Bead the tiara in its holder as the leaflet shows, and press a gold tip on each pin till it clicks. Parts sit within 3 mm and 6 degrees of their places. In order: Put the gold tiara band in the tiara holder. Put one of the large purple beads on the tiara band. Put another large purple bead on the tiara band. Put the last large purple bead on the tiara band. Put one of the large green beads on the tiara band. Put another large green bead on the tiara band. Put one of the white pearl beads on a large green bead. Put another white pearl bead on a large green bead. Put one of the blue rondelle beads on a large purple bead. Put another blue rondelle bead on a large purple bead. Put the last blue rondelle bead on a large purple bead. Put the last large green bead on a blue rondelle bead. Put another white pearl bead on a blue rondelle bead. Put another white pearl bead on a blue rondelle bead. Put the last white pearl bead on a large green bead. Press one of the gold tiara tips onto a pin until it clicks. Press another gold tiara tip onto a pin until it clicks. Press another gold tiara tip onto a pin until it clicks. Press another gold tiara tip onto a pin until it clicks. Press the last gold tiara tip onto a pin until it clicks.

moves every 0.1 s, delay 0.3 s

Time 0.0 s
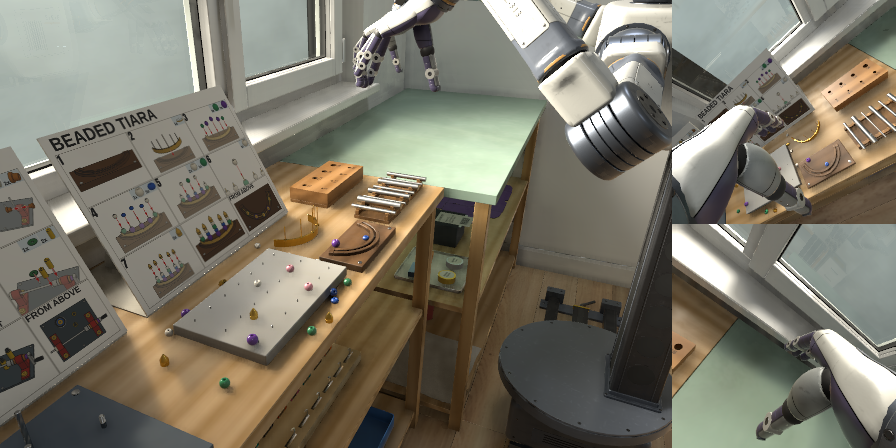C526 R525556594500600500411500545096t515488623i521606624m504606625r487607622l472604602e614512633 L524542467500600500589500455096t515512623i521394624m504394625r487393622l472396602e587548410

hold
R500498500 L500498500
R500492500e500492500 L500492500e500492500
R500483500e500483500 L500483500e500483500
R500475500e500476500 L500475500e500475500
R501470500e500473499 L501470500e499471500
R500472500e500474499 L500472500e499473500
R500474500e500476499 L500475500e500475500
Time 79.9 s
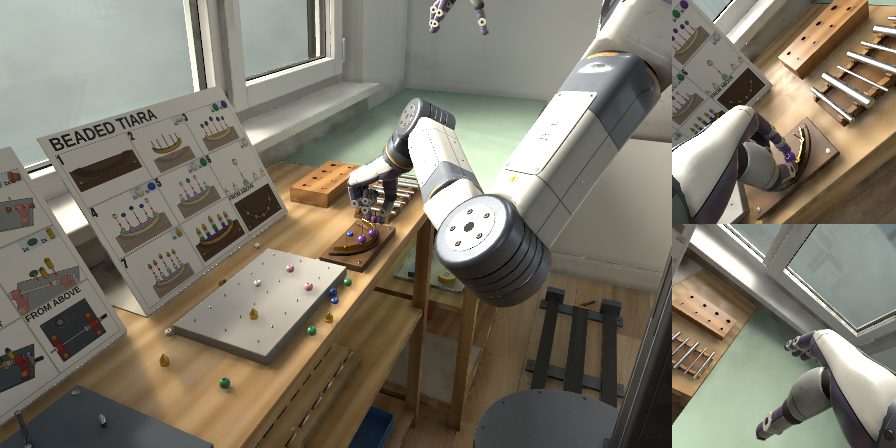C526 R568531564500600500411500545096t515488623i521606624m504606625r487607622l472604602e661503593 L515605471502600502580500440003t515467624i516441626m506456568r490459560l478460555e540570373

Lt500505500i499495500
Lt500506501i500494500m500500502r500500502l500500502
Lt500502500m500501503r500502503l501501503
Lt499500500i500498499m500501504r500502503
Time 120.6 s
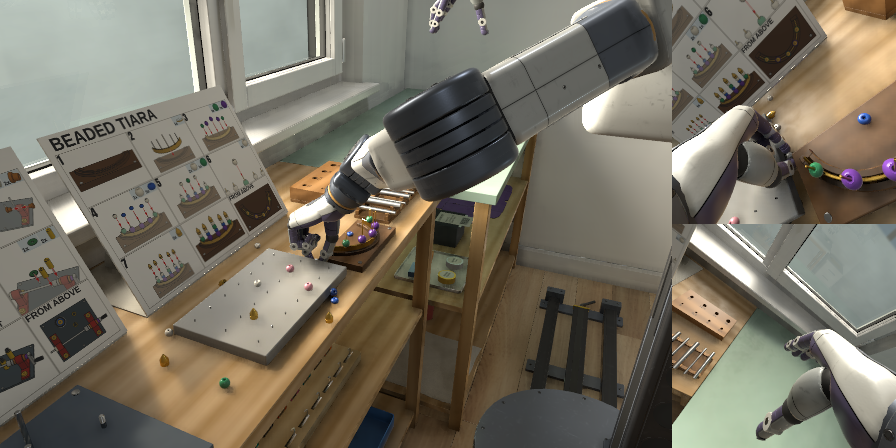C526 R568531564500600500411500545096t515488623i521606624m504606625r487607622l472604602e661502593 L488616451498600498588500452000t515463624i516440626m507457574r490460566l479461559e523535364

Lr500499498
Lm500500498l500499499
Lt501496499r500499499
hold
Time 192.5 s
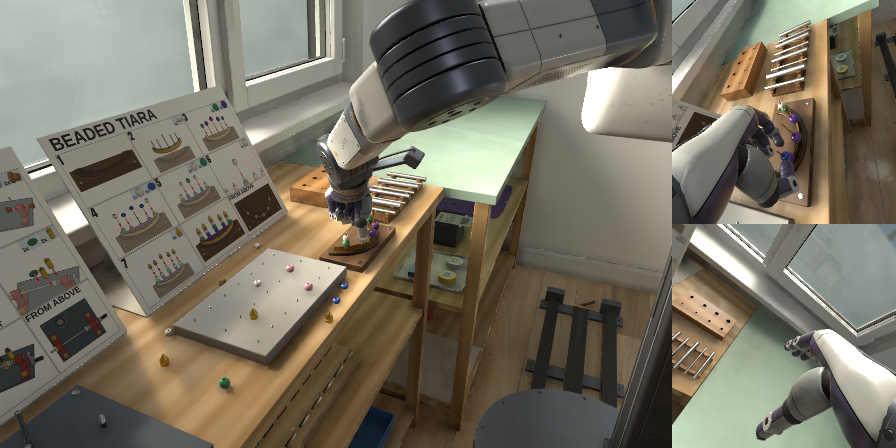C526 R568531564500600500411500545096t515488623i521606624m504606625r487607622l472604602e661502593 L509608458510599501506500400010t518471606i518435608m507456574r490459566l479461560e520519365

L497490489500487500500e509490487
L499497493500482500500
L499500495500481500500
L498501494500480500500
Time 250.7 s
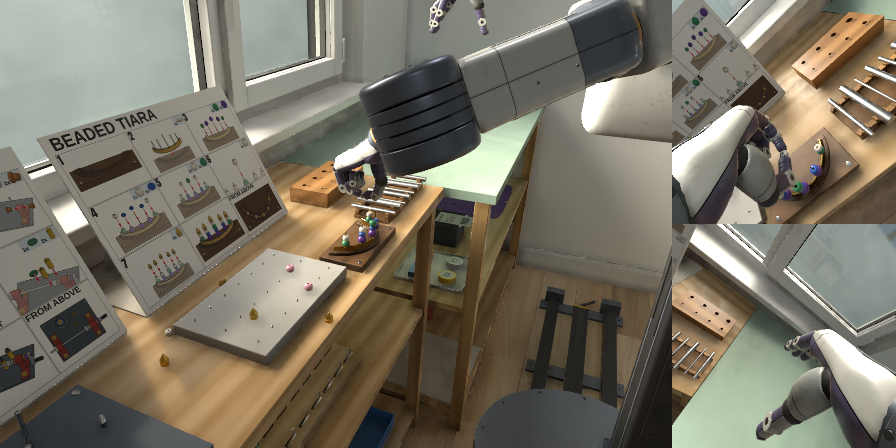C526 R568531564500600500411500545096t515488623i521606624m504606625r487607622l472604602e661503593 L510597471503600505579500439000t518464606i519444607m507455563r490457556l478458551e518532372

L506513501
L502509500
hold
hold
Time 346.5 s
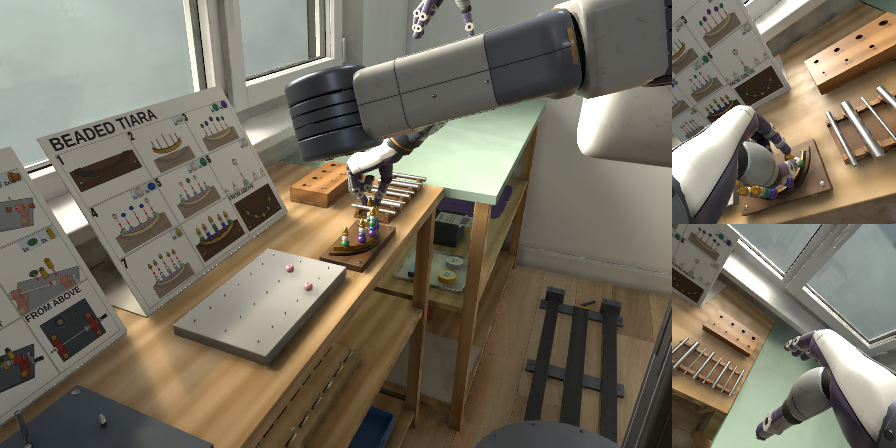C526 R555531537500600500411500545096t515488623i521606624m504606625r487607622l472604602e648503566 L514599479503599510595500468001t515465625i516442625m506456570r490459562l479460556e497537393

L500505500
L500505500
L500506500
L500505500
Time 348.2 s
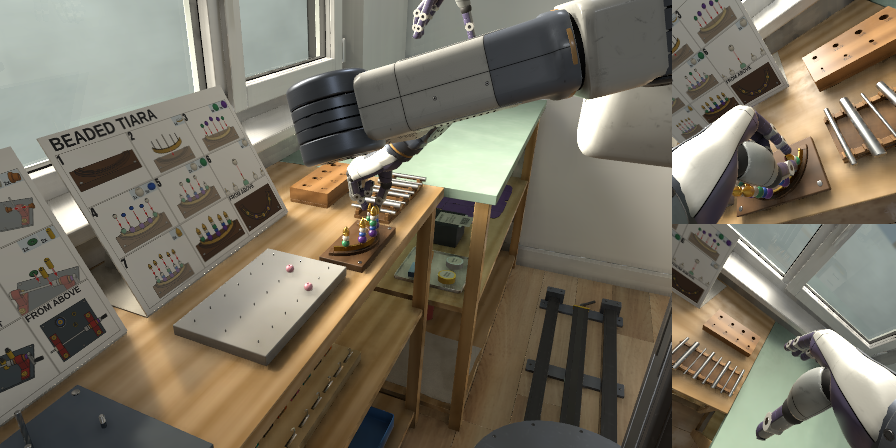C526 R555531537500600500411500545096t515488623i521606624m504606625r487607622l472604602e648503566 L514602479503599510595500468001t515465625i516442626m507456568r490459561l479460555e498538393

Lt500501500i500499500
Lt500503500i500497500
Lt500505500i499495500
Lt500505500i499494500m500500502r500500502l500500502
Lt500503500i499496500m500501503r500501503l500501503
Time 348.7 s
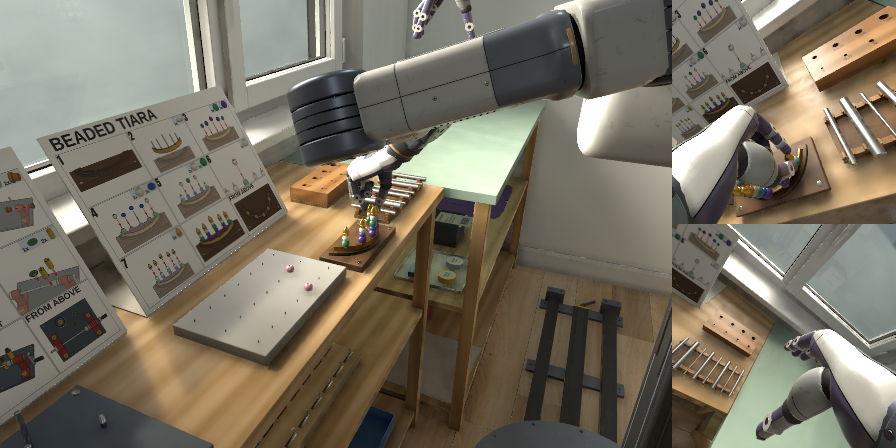C526 R555531537500600500411500545096t515488623i521606624m504606625r487607622l472604602e648503566 L514603479503599510595500468003t515467625i516441626m507456568r490459561l479460555e498539393

Lm500501504
Lm500501503r500500502l500501502
Lm500500502r500500502
Lt500499500m500500502l500500501
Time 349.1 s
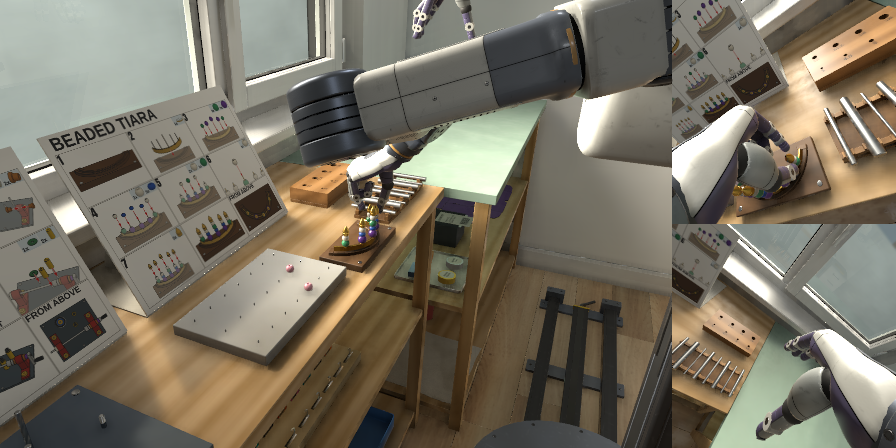C526 R555531537500600500411500545096t515488623i521606624m504606625r487607622l472604602e648503566 L514603479503599510595500468010t514471625i515436626m507456570r490459563l478460557e498539393

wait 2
L500494500
L500486500
L500473500e495483500
L500464499t500505500i500496500
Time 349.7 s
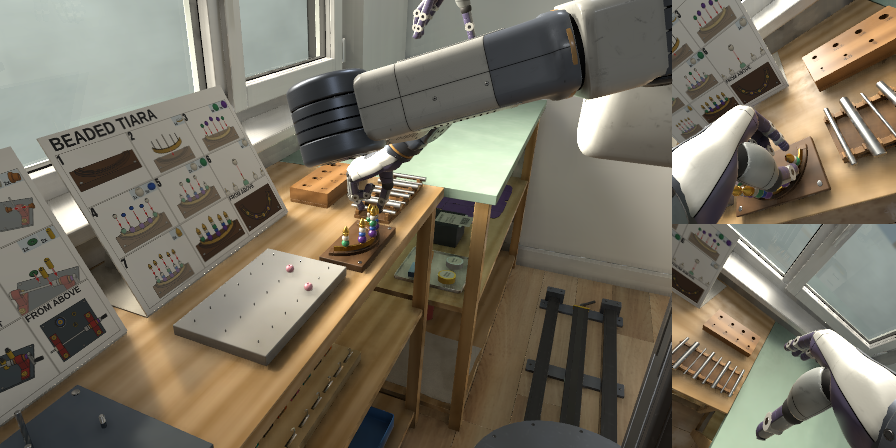C526 R555531537500600500411500545096t515488623i521606624m504606625r487607622l472604602e648503566 L514603479503599510595500468009t515470625i515435626m507457574r490460566l478461559e498538393

L500458492499503500500t500514500i500487500
L502459482498507500500
L503463471498512501500
L503470465498516501500e496472458
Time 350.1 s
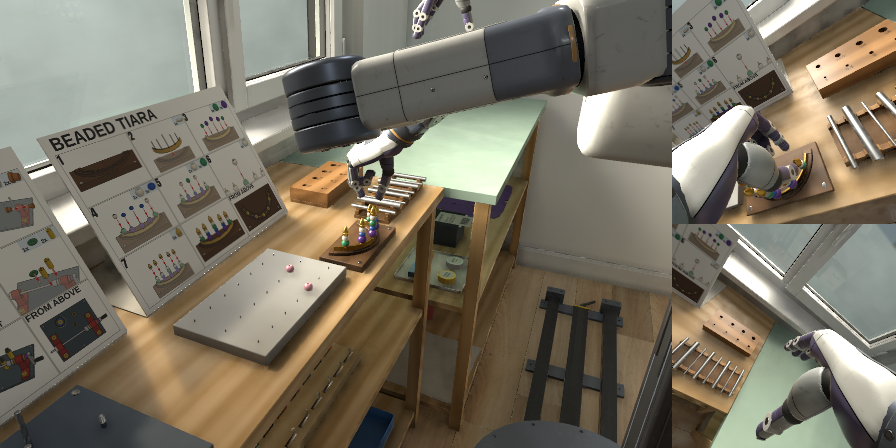C526 R555531537500600500411500545096t515488623i521606624m504606625r487607622l472604602e648503566 L514592479503599510595500467012t515473625i515434626m507457574r490460566l478461559e496532392

L503476465498516501500e499475457
L503479468498515501500
L504485476498511501500
L502490483498508501500
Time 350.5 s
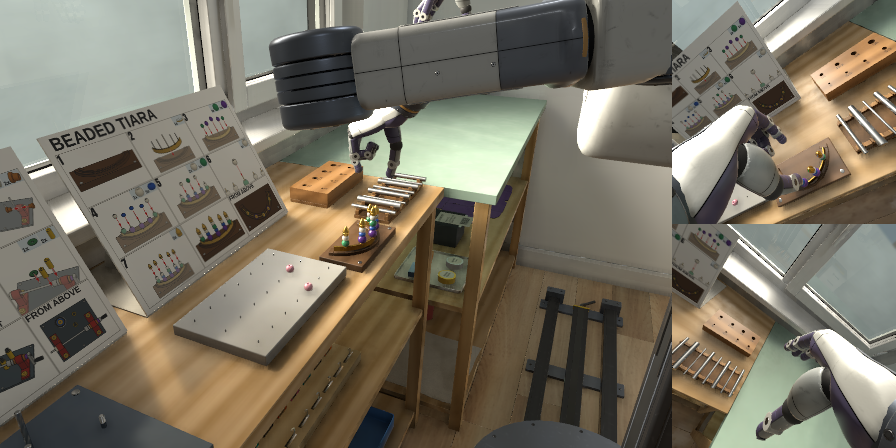C526 R555531537500600500411500545096t515488623i521606624m504606625r487607622l472604602e648503566 L515580470503600508589501455029t515484625i515423626m507457574r490460566l478461559e494524382

L501495492499504500500
L500498497
hold
hold
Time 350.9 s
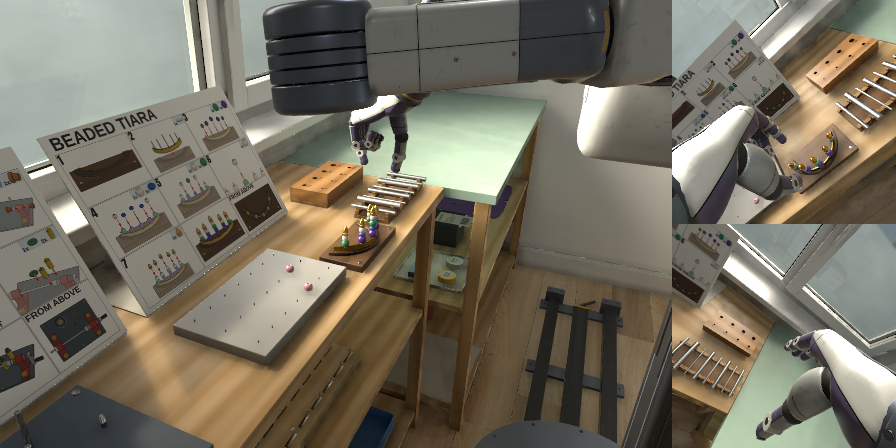C526 R555531537500600500411500545096t515488623i521606624m504606625r487607622l472604602e648503566 L516573459502600504580501440029t515484625i515423626m507457574r490460566l478461559e495518368

hold
hold
hold
hold
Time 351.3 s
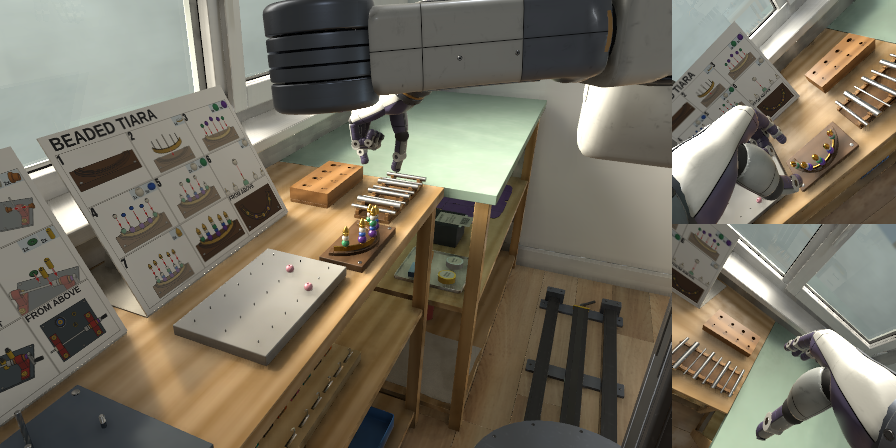C526 R555531537500600500411500545096t515488623i521606624m504606625r487607622l472604602e648503566 L516573459503600504580500440029t515484625i515423626m507457574r490460566l478461559e495518368

hold
hold
hold
hold
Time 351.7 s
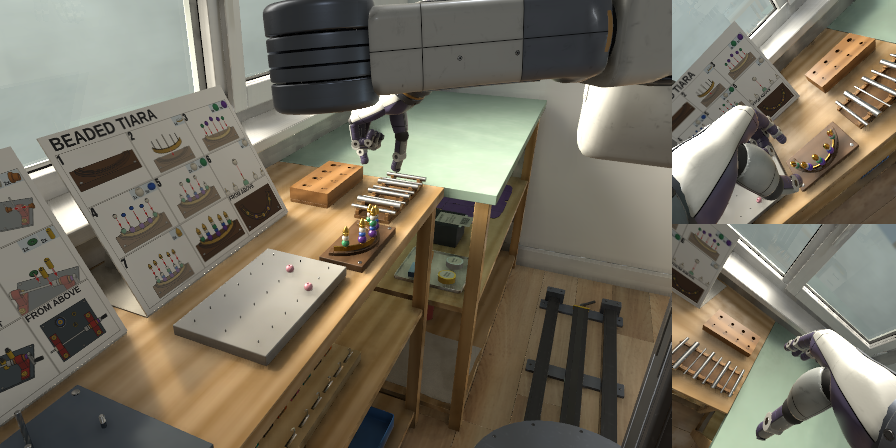C526 R555531537500600500411500545096t515488623i521606624m504606625r487607622l472604602e648503566 L516573459503600504580500440029t515484625i515423626m507457574r490460566l478461559e495518368

done
